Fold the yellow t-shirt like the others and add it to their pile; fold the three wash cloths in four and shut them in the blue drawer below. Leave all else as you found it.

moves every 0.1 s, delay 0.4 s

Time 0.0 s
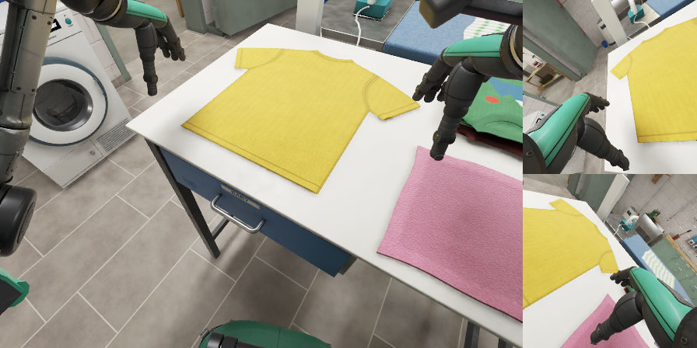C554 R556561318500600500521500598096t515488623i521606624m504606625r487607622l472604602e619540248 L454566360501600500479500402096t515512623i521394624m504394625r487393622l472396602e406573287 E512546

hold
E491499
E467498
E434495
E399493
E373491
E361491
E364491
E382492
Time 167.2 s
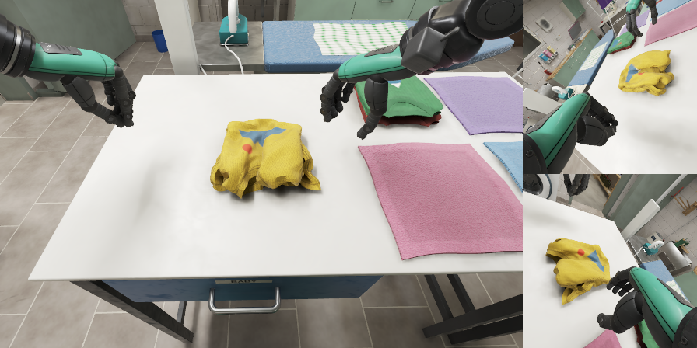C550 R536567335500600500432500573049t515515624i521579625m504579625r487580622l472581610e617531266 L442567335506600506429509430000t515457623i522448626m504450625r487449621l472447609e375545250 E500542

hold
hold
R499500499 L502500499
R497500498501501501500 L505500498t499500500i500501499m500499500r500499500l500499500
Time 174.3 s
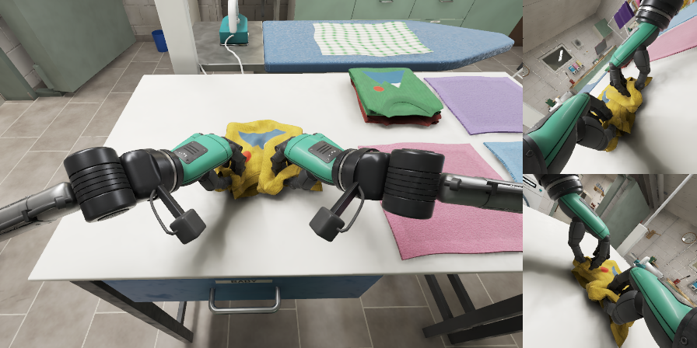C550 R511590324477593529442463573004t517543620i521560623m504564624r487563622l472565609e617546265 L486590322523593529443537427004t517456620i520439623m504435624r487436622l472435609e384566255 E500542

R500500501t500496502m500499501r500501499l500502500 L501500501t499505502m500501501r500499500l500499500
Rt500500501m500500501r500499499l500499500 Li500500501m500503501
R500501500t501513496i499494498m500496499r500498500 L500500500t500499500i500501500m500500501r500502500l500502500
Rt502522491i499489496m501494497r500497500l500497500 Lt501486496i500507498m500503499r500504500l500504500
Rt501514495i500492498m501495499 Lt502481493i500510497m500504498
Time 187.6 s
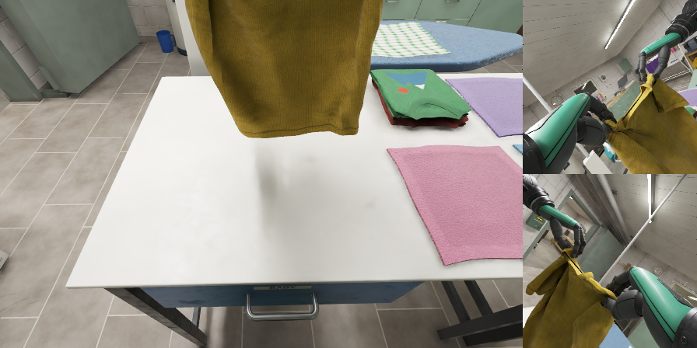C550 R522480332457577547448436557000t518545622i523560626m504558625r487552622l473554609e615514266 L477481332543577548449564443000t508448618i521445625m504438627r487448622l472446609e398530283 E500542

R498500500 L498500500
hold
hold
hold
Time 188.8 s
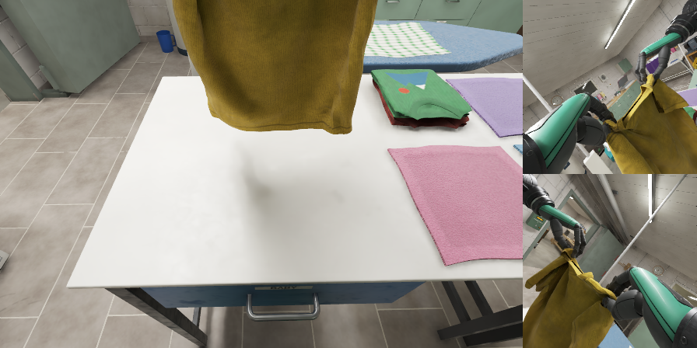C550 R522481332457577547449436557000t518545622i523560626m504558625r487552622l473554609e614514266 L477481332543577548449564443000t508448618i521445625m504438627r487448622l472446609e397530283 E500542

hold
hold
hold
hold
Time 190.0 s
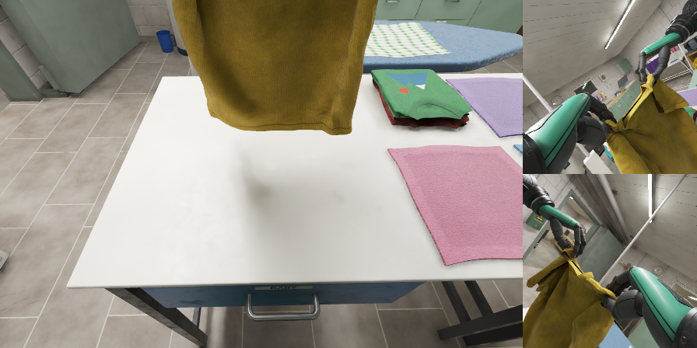C550 R522481332457577547449436557000t518545622i523560626m504558625r487552622l473554609e614514266 L477481332543577548449564443000t508448618i521445625m504438627r487448622l472446609e397530283 E500542

R500503478497499497500 L500502478497501502500
R500504473497499497500 L500504473497501503500
R500505469496498497500 L500505470497502504500
R500506468496498496500 L500506468496502504500
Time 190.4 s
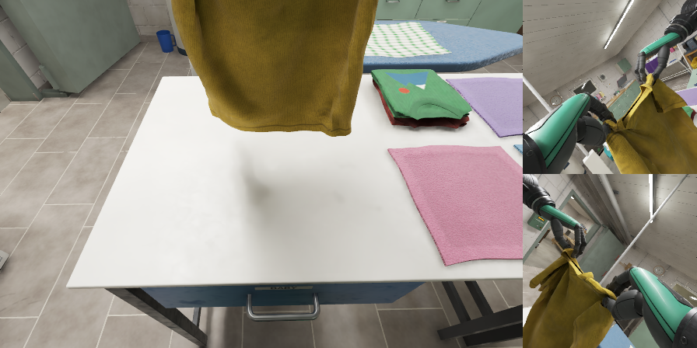C550 R522481330457577546448437557000t518545622i523560626m504558625r487552622l473554609e614514266 L477481329543577547448563443000t508448618i521445625m504438627r487448622l472446609e397530283 E500542

R500508469496498496500 L499507468496502504500
R500508472496498496500 L499508471496501504500
R500509475496498496500e504497490 L500509475496501504500
R500509481497499496500e503498493 L500509482496501503500
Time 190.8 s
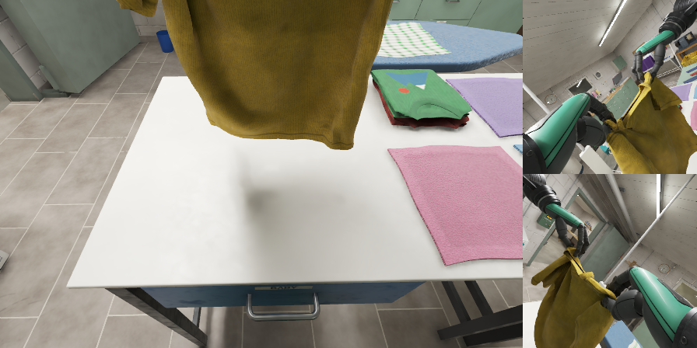C550 R522484317460582541443443559000t518545622i523560626m504558625r487552622l473554609e616514262 L477484317540582542444558441000t508448618i521445625m504438627r487448622l472446609e395528281 E500542

R500510488497499497500e503500494 L500510488497501503500
R500512496498500498500e501502498 L500512496
R500513503498500499500 L500514503498500502500
R500516509499501499500 L499516509498499501500
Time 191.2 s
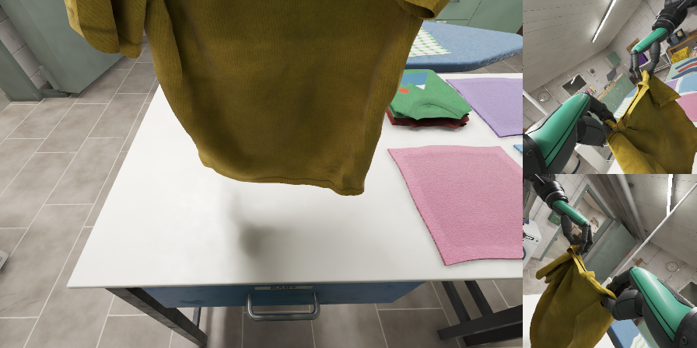C550 R522487307463585537440448560000t518545622i523560626m504558625r487552622l473554609e618513260 L477487307536585538441552439000t508448618i521445625m504438627r487448622l472446609e394527280 E500542

R500519512499502499500 L500518512499498501500
R500521515499502499500 L500521515499498501500
R501522517499502499500 L500522518499498501500
R500524520499502499500 L500524520499498501500
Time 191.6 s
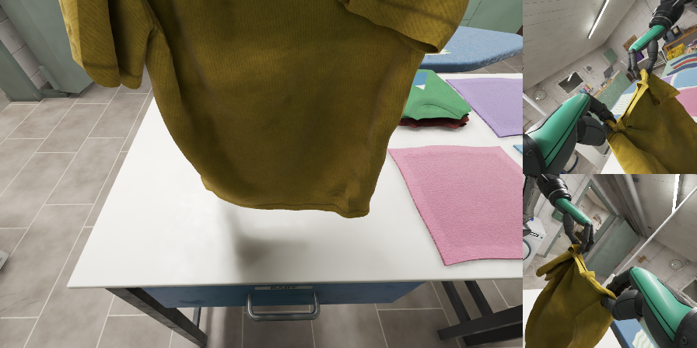C550 R522492306465587535438451561000t518545622i523560626m504558625r487552622l473554609e619514258 L477492306534587535439549438000t508448618i521445625m504438627r487448622l472446609e392528279 E500542

R500525521499503499500 L499525521499498501500
R500526523499503499500 L499526522499498501500
R501528524499502499500 L500527524499498501500
R500529528499502499500 L500530528499497501500
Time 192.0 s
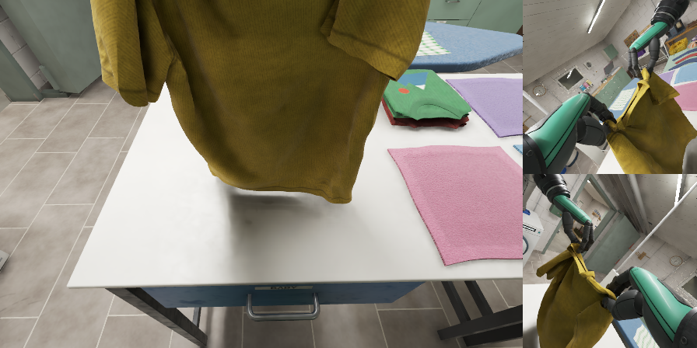C550 R522501312467588535439452564000t518545622i523560626m504558625r487552622l473554609e619517258 L477501312532588535441548435000t509448618i521445625m504438627r487448622l472446609e391534277 E500542

R501531532499502499500e498505505 L500532532499497501500
R500534535498502498500e497506510 L499534536499498502500
R500535537499502498500e495509511 L499535538499498502500
R500536538499503499500e493510514 L499536539498498502500
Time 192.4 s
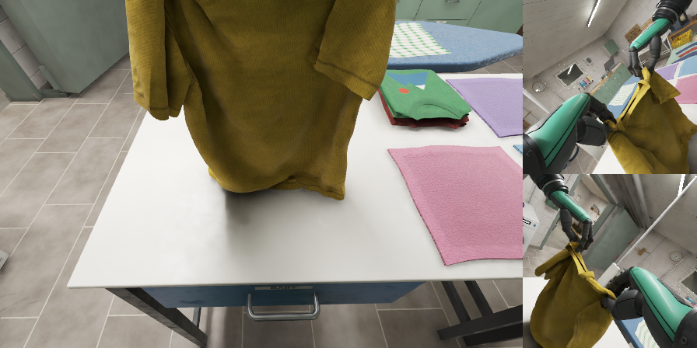C550 R521512322469589534441454566000t518545622i523560626m504558625r487552622l473554609e620521260 L477512321530589534442546433000t509448618i521445625m504438627r487448622l472446609e389540276 E500542

R501536539499503499500e492510515 L499536539498498501500
R500536539499502499500e491509516 L499535539499498501500
R500536539499502498500 L499536539499497501500
R501535539499503499500 L499535539499497501500
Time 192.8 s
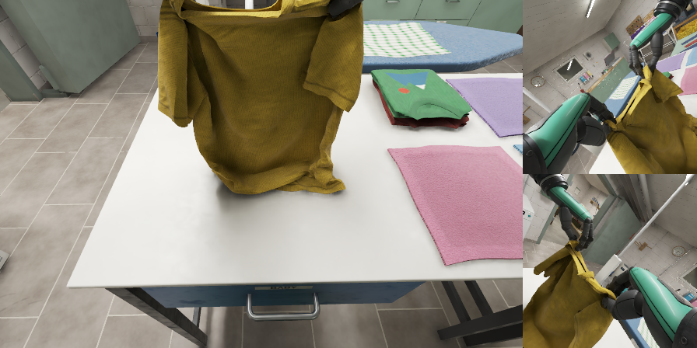C550 R521526336472590533442457569000t518545622i523560626m504558625r487552622l473554609e618524264 L477526335527590533443543430000t509448618i521445625m504438627r487448622l472446609e390546275 E500542

R501535539499503499500 L499534539500498501500
R501535539499503499500 L499536539500498501500e511509506
R500536540 L499536540499497501500
R500536541499502499500 L499535541499497501500
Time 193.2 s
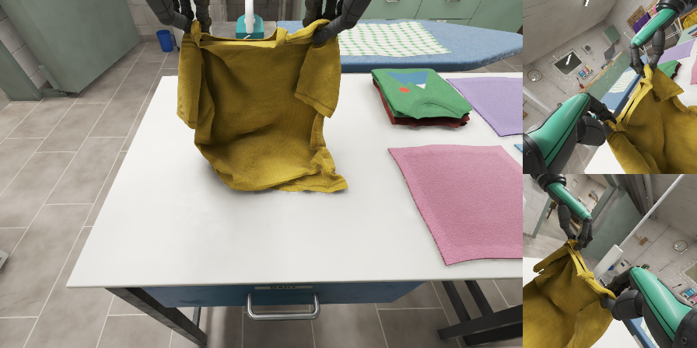C550 R521540351475591531443460571000t518545622i523560626m504558625r487552622l473554609e614527270 L477540351525591532444541427000t509448618i521445625m504438627r487448622l472446609e393552276 E500542

R501536540499503499500 L499535540499497501500
R501533538 L499534538500498501500
R501530536e481509516 L499532536
R501528533501501499500 L499529533
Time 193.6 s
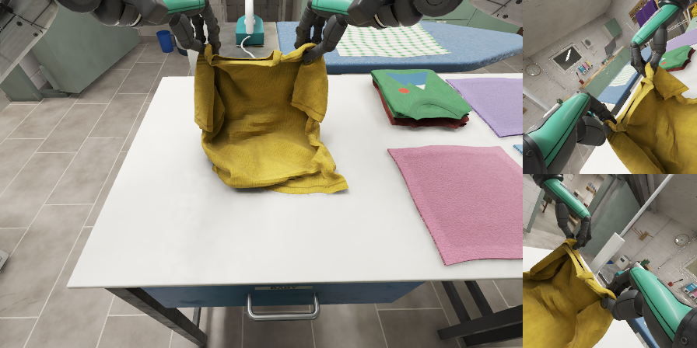C550 R521554367476592530445461574000t518545622i523560626m504558625r487552622l473554609e609532278 L477554367523592531446539425000t509448618i521445625m504438627r487448622l472446609e398557279 E500542

R502526532 L498526531
R501525530 L498525530
R501523528 L499524528
R501522525 L499522526
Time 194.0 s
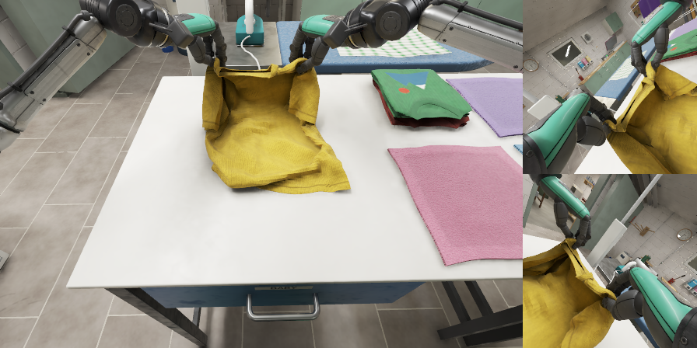C550 R521567382477593530446463575000t518545622i523560626m504559626r487552622l473554609e601537285 L477568382522593530447537424000t509448618i521445625m504438627r487448622l472446609e405560284 E500542

R502520523 L499520523
R502520521 L498520521
R502518520 L498519518
R501516516 L498516515
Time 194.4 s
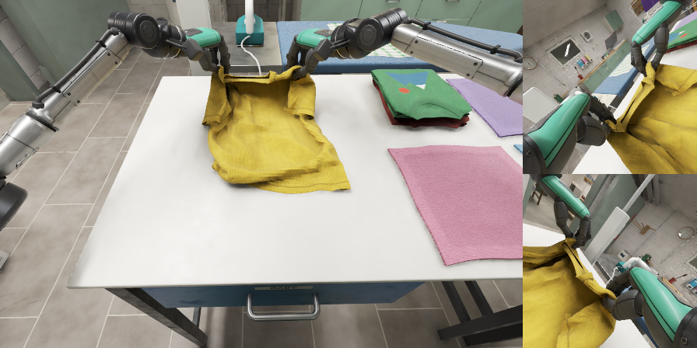C550 R521577394478593530446463576000t518545622i523560626m504559625r487552622l473554609e592541291 L477577394522593530447538424000t509448618i521445625m504438627r487448622l472446609e414561288 E500542

R501512512 L499512512
R502508506 L499507507
hold
hold
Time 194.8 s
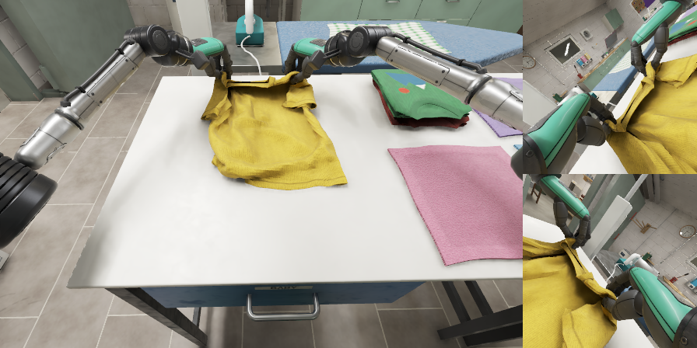C550 R521585402478593530446463576000t518545622i523560626m504559626r487552622l473554609e583546295 L477585402522593530447538424000t509448618i521445625m504438627r487448622l472446609e421561292 E500542

hold
R501500501
hold
hold
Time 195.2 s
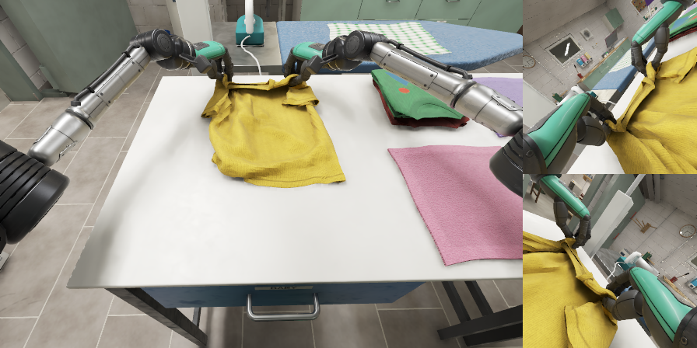C550 R521588405478593530446463576000t518545622i523560626m504559625r487552622l473554609e579548296 L477588404522593531447538424000t509448618i521445625m504438627r487448622l472446609e425560293 E500542

hold
R501501502501501501500 L499501502501498499500
R501501503503502502500 L499502504503497498500
R501503505504503502500 L499503505504497498500
R501503506504503502500t502530483 L499502506504498498500t510479488
R500502505504502502500t501522489i497481493m500491496r500501500l500501500 L500502505504498498500t509486494i499515494m500512495r500498500l500499500
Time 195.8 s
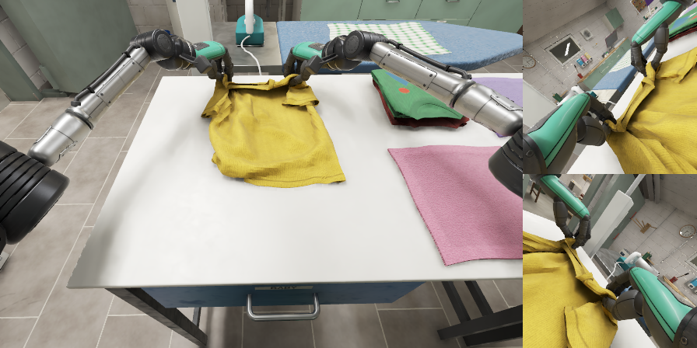C550 R521588405478593530446463576000t518545622i523560626m504559625r487552622l473554609e578548296 L477588404522593531447538424000t509448618i521445625m504438627r487448622l472446609e425560293 E500542

R500500504t499504498i498491497m500496498r500505500l500505500 L500501504503499499500t507504502i500504498m500507497r500495500l500495500
R500500504502500501500t498489502i499500499m500502500r501508500l499509500 L501501503t507518506i500495500m500502499r500492500l500493500
R499499503t498490502i500499499m501500500r500506500l500505500 L501499503501500499500i500497500m501504498r500495500
R499500503501500501500t498484502i500506500m501506500r500508500l500508500 L502499503501500499500t507522504i500491500m501497498r500492500l500493500
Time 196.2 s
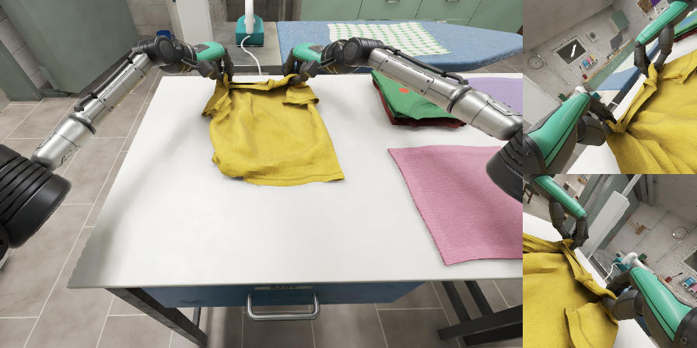C550 R520588407476591535450458575000t518545622i523560626m504559626r487552622l473554609e578549296 L477588407524590536451543424000t508448618i521445625m504438627r487448622l472446609e425562292 E500542

R497499503502500501500t499494501i500503500m500502500r500503500l500502500 L502499503502500499500t502508502i500497501m500499500r500497500l501497500
R497499503t500493500i500507500m500507500r500507500l500507500 L502499503t500507500i500493500m500493500r500493500l501493500
R497498504502500501500t500499500i500502500m500502500r500502500l500502500 L502499503502500499500t499501500i500498500m500497501r500497500l500497500
R498497504t500494500i500507500m500507500r500507500l500507500 L503497504t499506500i500494500m500493500r500493500l500493500
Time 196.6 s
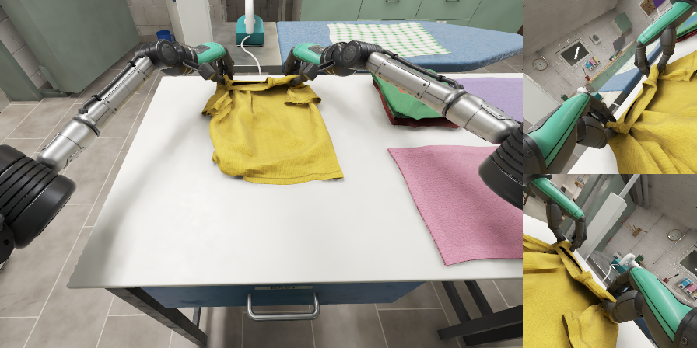C550 R520589408475589538451455574006t516537624i521559625m504559625r488559622l472561609e577551296 L477589408525589538452546425006t514461623i521441625m504440626r487441622l472439609e427562293 E500542

R498497504502500501500t500498500i500502500m500502500r500502500l500502500 L503498504502500499500t499502500i500498500m500498500r500498500l500498500
R498496504t500493500i500506500m500507500r500507500l500507500 L502496504t500506500i500494500m500494500r500493500l500494500
R498496503501500501500t500498500i500501500m500502500r500502500l500502500 L501495503t500501500i500499500m500499500r500499500l500499500
R500491501t500495500i500504500m500504500r500504500l500505500 L500491501t500505500i500496500m500495500r500496500l500495500
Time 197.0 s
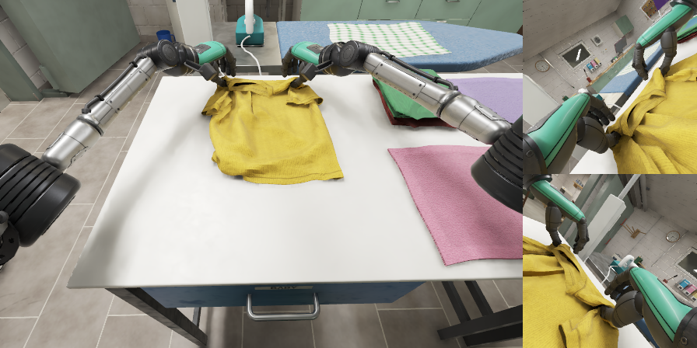C550 R519588410474588540452452573021t515529624i521565625m504565625r487565622l472567609e575551296 L478588410526588540453548426022t516472624i521435625m504435625r487435622l473432609e428562293 E500542

R501487499500500500500i500503500 L499487499t500503500i500497500m500497500
R502481498499500499500t500498500m500502500r500502500e507485501 L498481498499500500500
R503478497t500499500i500502500m500502500r500502500 L497478497m500499500r500498500
R503478497498500499500 L497478497498500501500t500501500i500499500
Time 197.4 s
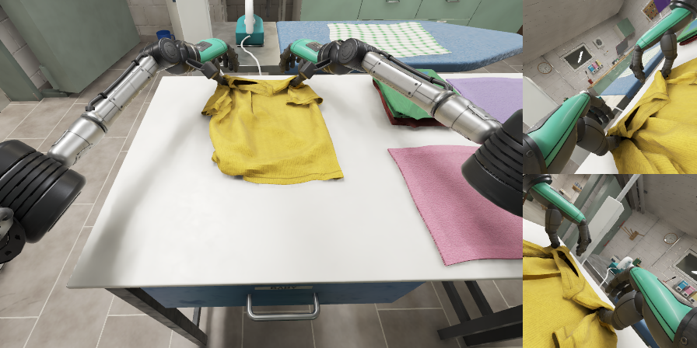C550 R518587412473587541452450572032t515523624i521570625m504571625r487571622l472573609e573552297 L479587411527587542453550427032t515476625i521430625m504430625r487429622l472427610e430561294 E500542

R504482496498500498500 L496482496498500502500
R505485494497500498500 L495484494498500502500
R508489490497499498500t500499500l500501500 L493489490497501502500t500501500m500499500l500499500e486495498
R510490485496498498500 L491489485496502502500
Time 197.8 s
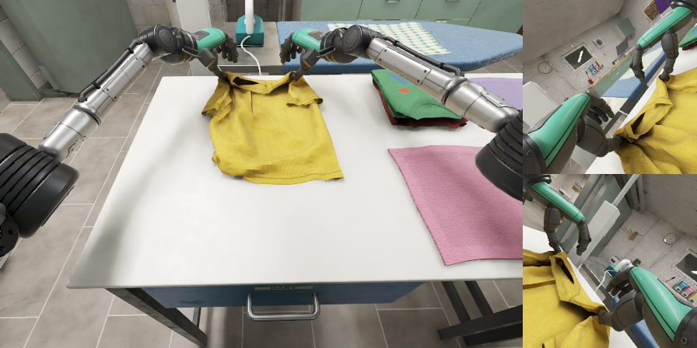C550 R519580411473587541452451573037t515521624i521573625m504573625r487574622l472576609e576547297 L478580411527587541453549427037t515479625i521427625m504427625r487427622l472424610e428559294 E500542

R512490480496497497500 L488490480496503503500
R515489476495497497500 L486490476495503503500
R517491472495496496500 L484490472494504503500i500499500r500499500
R518491470494496496500 L482490469494504504500
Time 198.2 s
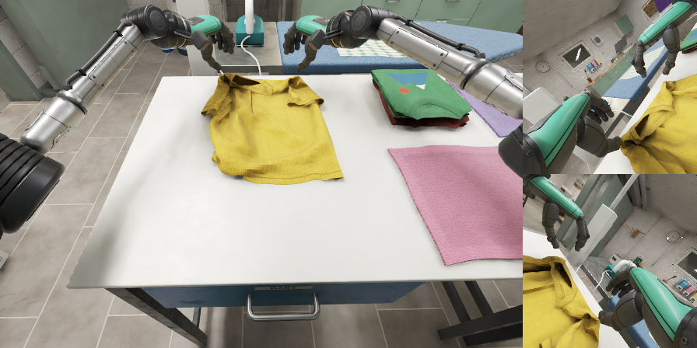C550 R521574409475589538451455574038t515520624i521574625m504574625r487574622l472576609e580543296 L476574408524589538452545425039t515480625i521426625m504426625r487426622l472424610e424556294 E500542

R519491468494495496500t500499500i500501500m500501500r500501500l500501500e526491485 L481491468494505505500t500501500m500499500l500499500
R519492466493495496500e525490484 L481492467494505505500
R519492466493495495500e524491482 L481492466494505504500
R519493466494495495500e522493483 L482493466494505504500
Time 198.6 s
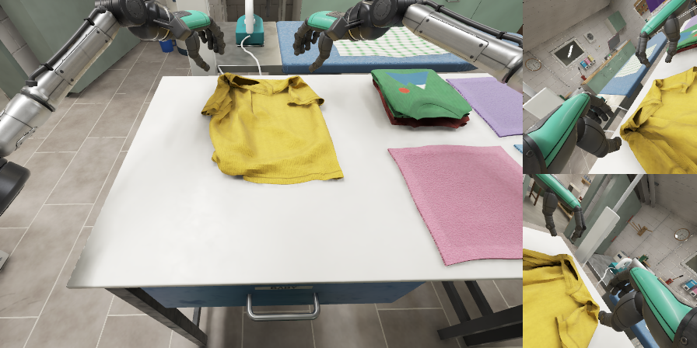C550 R527570399478593531445462575039t515520624i521574625m504574625r487574622l472577609e590540292 L470570399522592531447538424040t515480625i521426625m504426625r487425622l472423610e415556291 E500542

R518493467494495496500 L482494467494505504500t500501500i500499500
R517494470495495496500 L483494469494505504500
R516495473495496496500 L485495472495505504500
R513496476496496496500 L487496476496504504500
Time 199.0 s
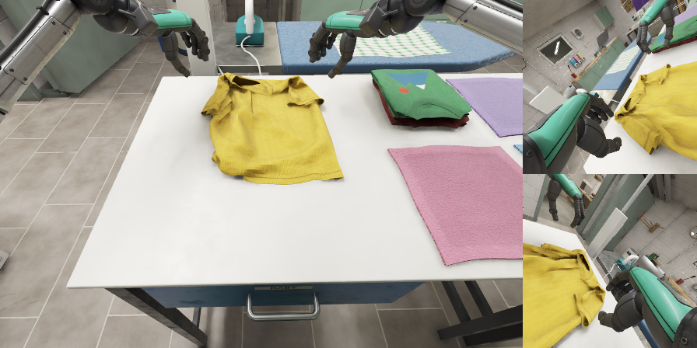C550 R535567385482596522439472574041t515519624i521575625m504575625r487575622l472577609e600536285 L462567385517596523440528425041t515481625i521425625m504425625r487425622l472423610e404555285 E500542

R511497480496497497500t500499500i500501500m500501500r500501500l500501500 L489497480496503503500r500499500l500499500
R508497486497498498500 L492497486497502502500e492494493
R505498492498498499500 L495498491
R502499496 L498499496499501500500
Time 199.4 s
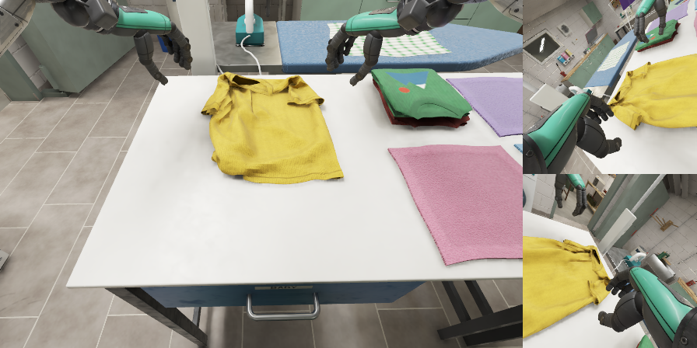C550 R543565372487598514433481572041t515519624i521575625m504575625r487575622l472578609e608534278 L455565372513598515434519428042t515482624i521425625m504425625r487425622l472422610e396554279 E500542

hold
hold
hold
hold
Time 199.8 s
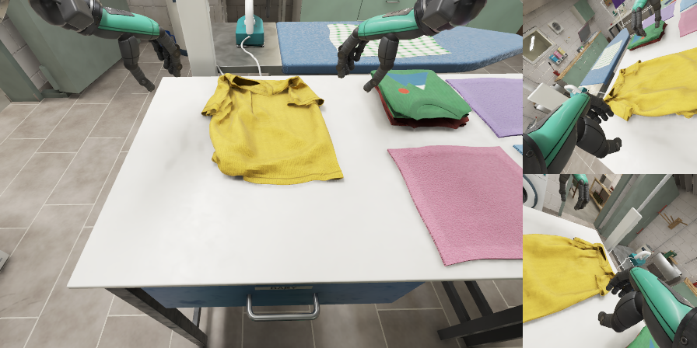C550 R546564366490599510429486569042t514518624i521576625m504576626r487576622l472578609e611534275 L451564365510599511431515429042t515482624i521424625m504425625r487424622l472422610e392553276 E500542

hold
R499499499 L500499499
hold
L499499500
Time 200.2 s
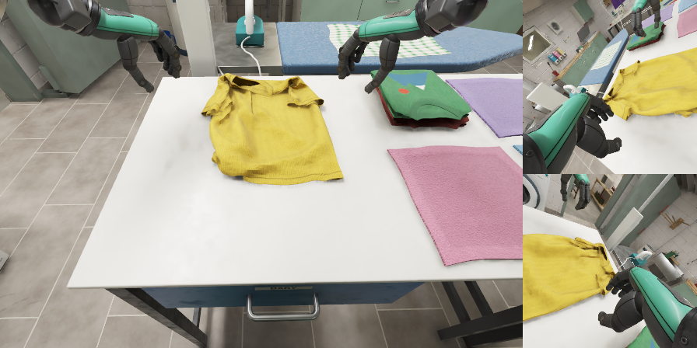C550 R546564366490599510429486569042t514518624i521576625m504576626r487576622l472578609e611534275 L451564365510599510430514430042t515482624i521424625m504425625r487424622l472422610e393553276 E500542

R500499500
hold
hold
R498500499 L502500498500501500500
R496501497500498499500 L504501496501502500500
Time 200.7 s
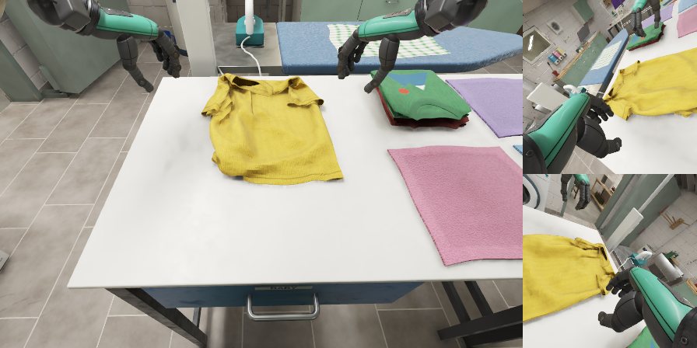C550 R546564366490599510429486569042t514518624i521576625m504576626r487576622l472578609e611534275 L451564365510599510430514430042t515482624i521424625m504425625r487424622l472422610e393553276 E500542

R493502495499496499500 L507502493501504499500
R490503493499495499500 L509503491501506498500
R487504491499494499500 L512503489502508498500
R485506489498493498500 L515504487503510497500
R483507488498492498500 L517506485503511497500
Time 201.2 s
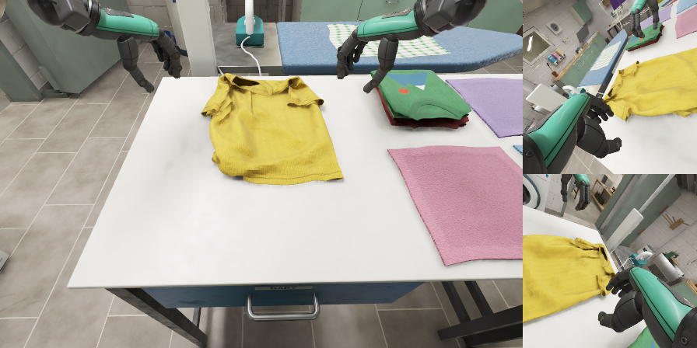C550 R545564365490599510429486569042t514518624i521576625m504576626r487576622l472578609e611534275 L452564364511599510429515431042t515482624i521424625m504425625r487424622l472422610e392553276 E500542

R481508488498491497500 L518507484502512496500
R479508487498490497500 L519507484502513496500
R479508486498489497500 L520508483502513495500
R479509486498490498500e493499508 L520509483502514495500
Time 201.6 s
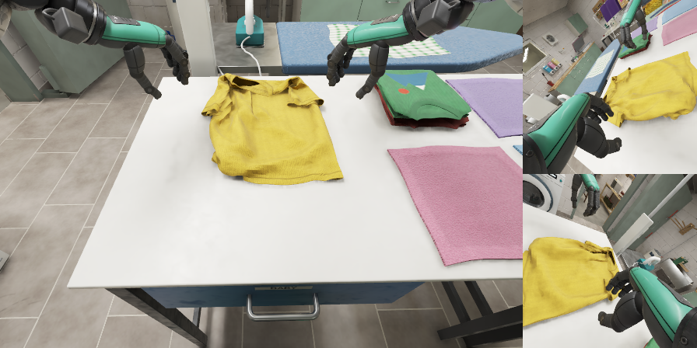C550 R541566362492599507423489563042t514518624i521576625m504576626r487576622l472578609e610534276 L457566360515598512423519439042t515482624i521424625m504425625r487424622l472422610e392555274 E500542

R479510487499490498500 L520509483502514495500
R481510488499490498500 L519509485502513495500
R482510488499491498500 L517508486502512495500e504507499
R484511490499492498500 L515510487501512496500e505506500
